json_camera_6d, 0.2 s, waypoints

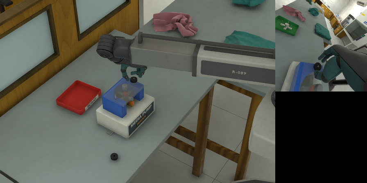R -17 -64 1777, 2 74 67, 88 -34 34, 37, tips 15 21 122, 24 74 123, 6 74 123, -9 31 78, -18 32 70. Base. Camera 1337, -2 -74 -67
{"arm": {"position": [-0.017, -0.064, 1.777], "rotation": [-0.483, -0.580, 0.655, 0.875, -0.340, 0.344], "gripper": 0.037, "thumb": [0.015, 0.021, 0.122], "index": [0.024, 0.074, 0.123], "middle": [0.006, 0.074, 0.123], "ring": [-0.009, 0.031, 0.078], "little": [-0.018, 0.032, 0.070]}, "base": [0.000, 0.000, 0.000]}

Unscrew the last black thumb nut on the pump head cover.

{"arm": {"position": [-0.016, -0.057, 1.784], "rotation": [-0.460, -0.590, 0.664, 0.888, -0.325, 0.327], "gripper": 0.028, "thumb": [0.015, 0.026, 0.122], "index": [0.024, 0.065, 0.123], "middle": [0.006, 0.068, 0.123], "ring": [-0.009, 0.031, 0.078], "little": [-0.018, 0.033, 0.070]}, "base": [0.000, 0.000, 0.000]}
